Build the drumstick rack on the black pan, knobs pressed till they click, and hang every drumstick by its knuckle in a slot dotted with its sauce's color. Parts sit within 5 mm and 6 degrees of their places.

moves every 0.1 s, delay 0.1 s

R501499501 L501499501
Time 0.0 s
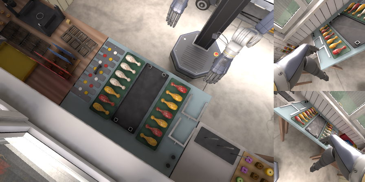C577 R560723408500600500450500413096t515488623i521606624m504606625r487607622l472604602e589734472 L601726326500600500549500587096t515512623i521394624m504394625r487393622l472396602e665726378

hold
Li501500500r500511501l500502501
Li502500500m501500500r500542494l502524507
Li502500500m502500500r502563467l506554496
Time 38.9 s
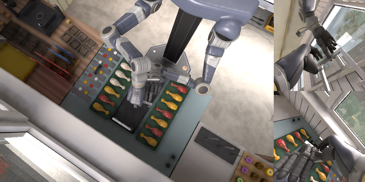C577 R504718286504600503477504403006t517538625i521560626m504558625r490541566l479539559e467703367 L515719289479500402500600500029t515477624i524432625m506432625r490459558l478460553e600757314

L530498511511505496500l500500502
L537497501514507495500r500500502l500500502e540506505
L538497492516507495500r500500502e543501503
R501499501 L538497488516507495500r500500502
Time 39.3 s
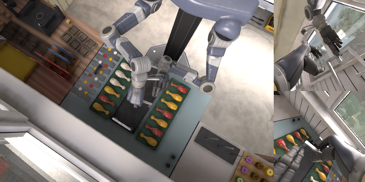C577 R504718286504600503477504403006t517538625i521560626m504558625r490541566l479539559e467703367 L530719291471523407508597521036t515479624i524428625m506428625r490460563l478461557e616759316

L537497489516507494500r500500502l500500502
L536496490516507494500r500500502
L533496491515507495500r500500502e540488505
L526498493511505497500l501500501e532487503
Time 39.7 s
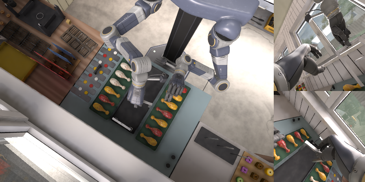C577 R504718286504600503477504403006t517538625i521560626m504558625r490541566l479539559e467703367 L545718286464546419520589542036t515479624i524428625m506428625r490460565l478461559e635756320

L518499496508503498500e522490503
L508499498e510495502
L502499500501500499500e502498500
Le499500499
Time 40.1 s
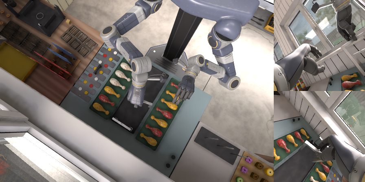C577 R504718286504600503477504403006t517538625i521560626m504558625r490541566l479539559e467703367 L550718285463553424523585548036t515479624i524428625m506428625r490460566l479461559e642754321

hold
hold
R504500510 L501504493502500499500t500504500i500496500m500496500
R509503521499502500500 L501510483505501497500
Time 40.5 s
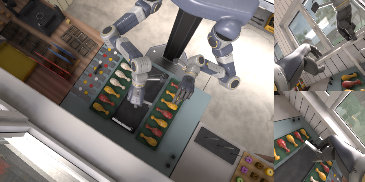C577 R505719287504600503477504403006t517538625i521560626m504558625r490541566l479539559e467703367 L550719283463554425524584549038t515480624i524427625m506427625r490460566l479461559e642753321

R514505532499503500500 L502515473508501495500
R518506541500504500500e492507509 L502519466511501494500
R521508546500504500500e491507510 L502522461513501493500
R522509548499504500500e492499510 L503524458513502493500
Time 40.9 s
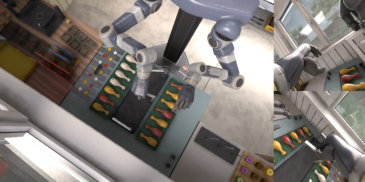C577 R511721301504600502473503404006t517538625i521560626m504558625r490541566l479539559e463707372 L551727271467567433531575559044t515483624i524424625m506424625r490460566l479461559e647747318

R522508548499504500500e488484513 L503524457513502493500
R522507548500504500500e490468514 L503524457513501493500
R522509549500505500500e493462513 L502524458513501493500
R522509548500505500500e498457511 L502524457513502493500
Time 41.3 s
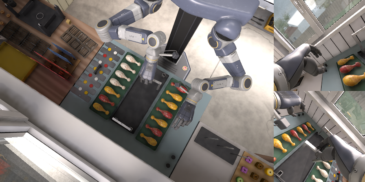C577 R521726322504600499466501406006t517538625i521560626m504558625r490541566l479539559e459696378 L552739252474582449540557572044t515483624i524424625m506424625r490460566l479461559e649736311

R523509548500504499500e504462505 L503524457513502493500
R522510547501504499500e509477495 L502525457513501492500
R517516538501503500500e511487490 L502526457513501492500
R512522526500502500500e510486493 L502526456513502492500
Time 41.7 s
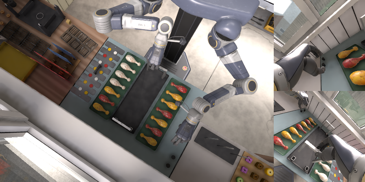C577 R530730342504600498461500408006t517538625i521560626m504558625r490541566l479539559e462684377 L554750233483593468547536581044t515483624i524424625m506424625r490460566l479461559e644725302

R506522514e508492496 L501526456513502492500
R502519506e502502497 L501526458512502493500
R500516502e500506498 L501527464511501493500
R500513501 L501528471510501493500
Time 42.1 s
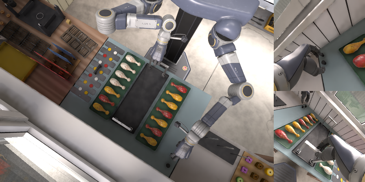C577 R533741347504600498459500409006t517538625i521560626m504558625r490541566l479539559e464683375 L555764212494599490551511585044t515483624i524424625m506424625r490460566l479461559e628719294

R500512501 L500525480508501494500
R500512502 L500520488506501496500
R500508502 L500512495
hold
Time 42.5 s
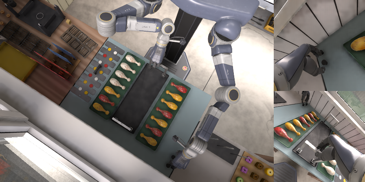C577 R532746346504600498460500409006t517538625i521560626m504558625r490541566l479539559e464685373 L555773206499600500553500585044t515483624i524424625m506424625r490460566l479461559e614719292

hold
hold
hold
hold
hold
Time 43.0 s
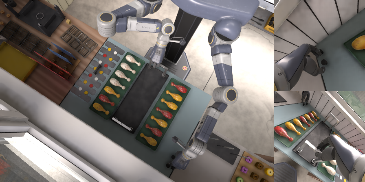C577 R533746347504600499459500409006t517538625i521560626m504558625r490541566l479539559e464685373 L555773206500600500553500585044t515483624i524424625m506424625r490460566l479461559e614719292

hold
L500498502
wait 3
R500500501500501500500t498504498i500493498m500492496
R500501501t500501500i500499500m500498500
Rt500499500i500501500m500501500
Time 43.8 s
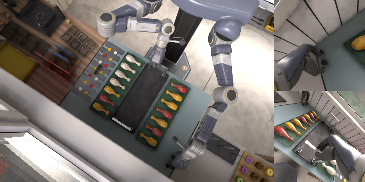C577 R533746346504600499459500409007t517536625i521560626m504557625r490541566l479539559e465685373 L555773206500600500553500585044t515483624i524424625m506424625r490460566l479461559e614719292

Rt500500499i499504500m500504500
Rt500499499i499505500m500505500 L500499502
R500498502t500493499i500506500m500507500
R500490502t499485499i501512499m501514500
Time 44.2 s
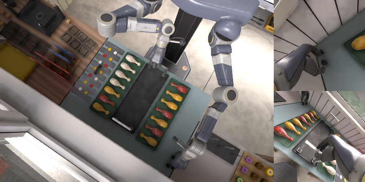C577 R533746347504600499459500409015t517534625i520565626m504563625r490541566l479539559e465685373 L555773206500600500553500585044t515483624i524424625m506424625r490460566l479461559e614719292

R499479501t499479499i502518499m501520500
R496467501t499476499i502523499m502525500e494486514
R490462503t499476500i502524500m501525500e489486522
R473476505500501500500i502514500m501515500
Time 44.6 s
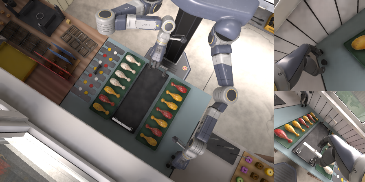C577 R531735347504600498459500409061t516511624i522586625m505586625r490541566l479539559e462680379 L555773206500600500553500585044t515483624i524424625m506424625r490460566l479461559e614719292

R456495506500502500500m501505500
R447505507500503501500
R447507507500503501500e472527566
R449507506e482528568
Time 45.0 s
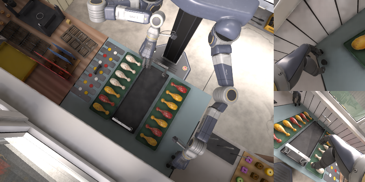C577 R509733349503600499455500411083t515498624i524596626m506596625r490541566l479539559e448690405 L555773206500600500553500585044t515483624i524424625m506424625r490460566l479461559e614719292

R450508506500502501500e489529567
R449511505500503501500e497529562
R449513504501503501500
R450515502
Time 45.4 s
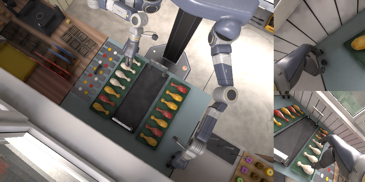C577 R489737351503600499452500412083t515498624i524596626m506596625r490541566l479539559e446703432 L555773206500600500553500585044t515483624i524424625m506424625r490460566l479461559e614719292

R451517501500502501500
R452519500e510519530
R454521499500502501500e509515522
R454522498500502501500e508516515
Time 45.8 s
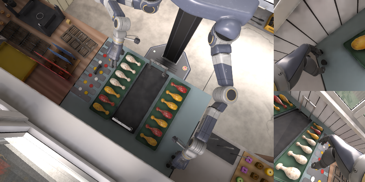C577 R467746351502600500450501413083t515498624i524596626m506596625r490541566l479539559e450712446 L555773206500600500553500585044t515483624i524424625m506424625r490460566l479461559e614719292

R454522498500502501500e506514511
R454523498500502501500e505514507
R455523498499502501500e504513503
R460526499499502501500e504514501
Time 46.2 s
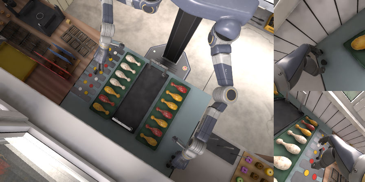C577 R446756350501600500448501415083t515498624i524596626m506596625r490541566l479539559e453718450 L555773206500600500553500585044t515483624i524424625m506424625r490460566l479461559e614719292

R467529500500502501500e503514498
R477525500500502501500e502511497
R487518500
R495508500
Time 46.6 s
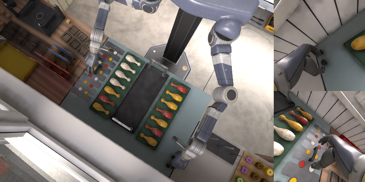C577 R432769349501600500445501416083t515498624i524596626m506596625r490541566l479539559e454723450 L555773206500600500553500585044t515483624i524424625m506424625r490460566l479461559e614719292

R500502501
hold
hold
hold
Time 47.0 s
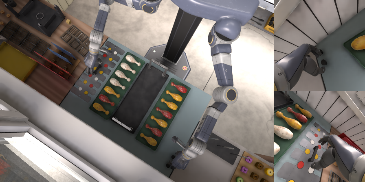C577 R432769349501600500445500416083t515498624i524596626m506596625r490541566l479539559e454724450 L555773206500600500553500585044t515483624i524424625m506424625r490460566l479461559e614719292

hold
hold
R501498500
hold
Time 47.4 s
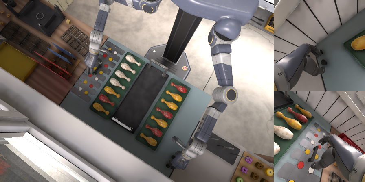C577 R432769349501600500445500416083t515498624i524596626m506596625r490541566l479539559e454724450 L555773206500600500553500585044t515483624i524424625m506424625r490460566l479461559e614719292

hold
hold
Rm500499500
Rt500497500i498503500m499486498
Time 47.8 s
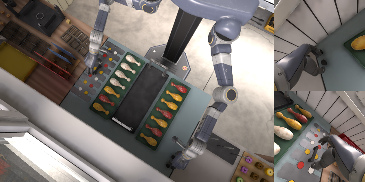C577 R432769349500600500445500416083t515498624i524596626m506596625r490541566l479539559e454724450 L555773206500600500553500585044t515483624i524424625m506424625r490460566l479461559e614719292

Rt500494500i495506500m498461482
Rt500492499i492508499m499455463
Rt500493498i493506498m501465458
Rt500496499i496503499m501486471
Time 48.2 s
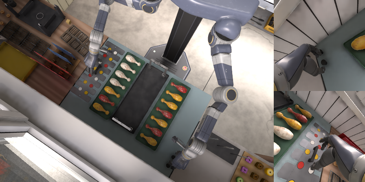C577 R432769349500600500445500416072t515491624i517603625m505551598r490541566l479539559e454724450 L555773206500600500553500585044t515483624i524424625m506424625r490460566l479461559e614719292

hold
Rm501499494
Rm500500496
hold
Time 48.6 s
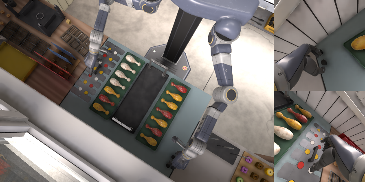C577 R432769349501600500445500416072t515488623i515605624m506543577r490541566l479539559e454724450 L555773206500600500553500585044t515483624i524424625m506424625r490460566l479461559e614719292

Rm500500498
hold
R500501500t500505502i500490502
R500504500t500511502i500483502
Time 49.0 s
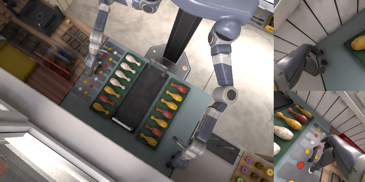C577 R432769349501600500445500416070t515489623i515603624m506543574r490541566l479539559e454724450 L555773206500600500553500585044t515483624i524424625m506424625r490460566l479461559e614719292

R501508501500500501500i500485501
R501509501t500512500i500489500
R501509501t500509500i500496500
R501510501500501500500t500509499i500496500
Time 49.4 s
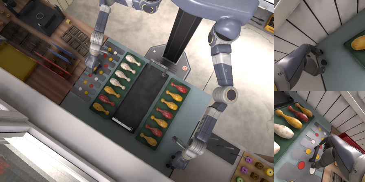C577 R432773349500600500445500416046t515504625i515587626m506543574r490541566l479539559e455726450 L555773206500600500553500585044t515483624i524424625m506424625r490460566l479461559e614719292

R501510501t500498500i500499500
R501510501t501505500i501489500m500500499r500500499l500500499
R501509501t501506501i501488500m500500497r500500497l500500498
Rt500510501i501487500l500500497
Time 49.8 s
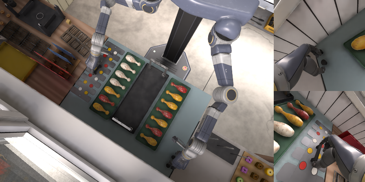C577 R432777349500600500445500417047t515504625i515587625m506543574r490540565l479539559e456729450 L555773206500600500553500585044t515483624i524424625m506424625r490460566l479461559e614719292

Rt500511500i501486499m500500497r500500497
Rt500512500i501485499m500500497r500500497l500501498
Rt500513500i501484499m500500497r500501498l500501498
Rt500515500i501483499m500500497r500501498
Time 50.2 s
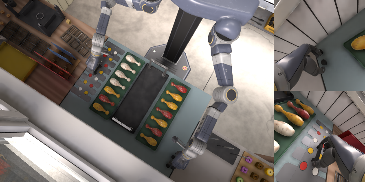C577 R432778349500600500445500417046t515504625i515586625m506544568r490541561l478540555e456729450 L555773206500600500553500585044t515483624i524424625m506424625r490460566l479461559e614719292

Rt500516500i501482499l501500499
Rt501517500i502481499r499501498l501500499
Rt501518499i502480498m500501499
Rt501519499i502479498m500501498l500500499
R500498502t501520499i502477498r500500499
R500490502t501521499i502476498l500501499e496491499
R500477501t501523498i502475497m500500499r500501499l500501499
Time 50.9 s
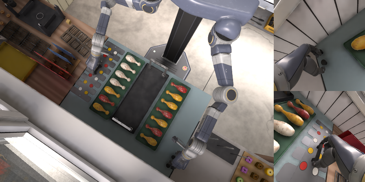C577 R432777349500600500445500417046t515505625i515586625m506545565r490542559l478541553e455728450 L555773206500600500553500585044t515483624i524424625m506424625r490460566l479461559e614719292

R501461500t501525498i502474496r500501499
R502450499
R505445498t501527498i502472496m500500499r500500499l500500499e489469492
R510445494t501528498m500500498r500500498e489469491
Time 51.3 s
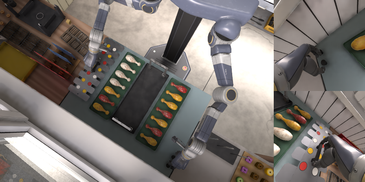C577 R432761349500600500444500417046t515504625i516585625m506545565r490543558l478541553e452718449 L555773206500600500553500585044t515483624i524424625m506424625r490460566l479461559e614719292

R517450488500499500500e489472483
R525456483e489473478
R531462479500499500500e490474472 Le497501500
R535466476e490475467
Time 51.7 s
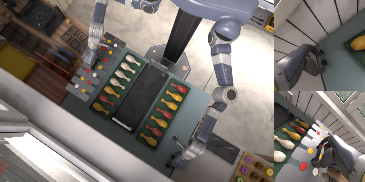C577 R442738342500600500446500416046t515504625i516585625m506545563r490542556l478541552e447706440 L555773206500600500553500585044t515483624i524424625m506424625r490460566l479461559e614719292

R537469475500499500500e493476463
R539473475e495478461 L501499501500500500500
R541480474e497481460
R543487473e500482457
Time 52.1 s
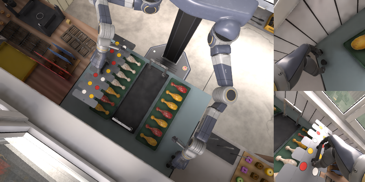C577 R460727330500600500446500416046t515504625i516585625m506545563r490542556l478541552e445696424 L555772206500600500553500585044t515483624i524424625m506424625r490460566l479461559e614719292

R544495473e503486455
R545499472e506489453
R545502473500499499500e510493452
R545502474e514492453
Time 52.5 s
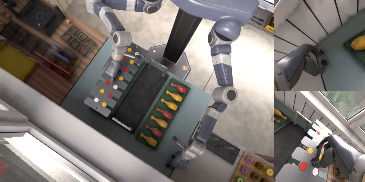C577 R477727319500600500447500415046t515504625i516585625m506545563r490542556l478541552e448690403 L555773206500600500553500585044t515483624i524424625m506424625r490460566l479461559e614719292

R545502474t503528498r500501500l501500499e518493452
R544502475e521494454
R539501477
R533500481
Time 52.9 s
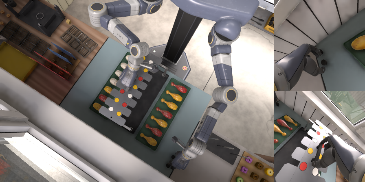C577 R498729305500600500447501415046t516504625i516585625m506545563r490543556l478541551e456688383 L555773206500600500553500585044t515483624i524424625m506424625r490460566l479461559e614719292

R524500487
R514499493
R505498498
hold
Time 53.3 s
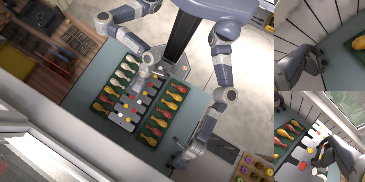C577 R506730301500600500447501415046t517504625i516585625m506545563r490543556l478541551e461688376 L555773206500600500553500585044t515483624i524424625m506424625r490460566l479461559e614719292

hold
hold
Rt500528498
hold
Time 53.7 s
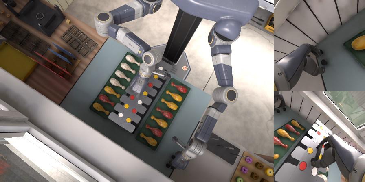C577 R505730301500600500447500415046t516504625i516585625m506545563r490543556l478541551e461688376 L555773206500600500553500585044t515483624i524424625m506424625r490460566l479461559e614719292

hold
hold
hold
hold
R500498503
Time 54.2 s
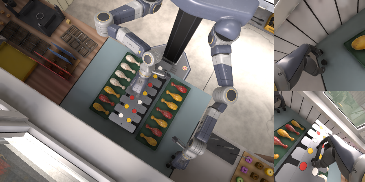C577 R505730301500600500447500415046t515504625i516585625m506545563r490543556l478541551e461688376 L555773206500600500553500585044t515483624i524424625m506424625r490460566l479461559e614719292

hold
hold
R500498501 L500500502t500499500i500501500m500501500
R499503500500501501500 L500505502t500491500i500509500m500509500
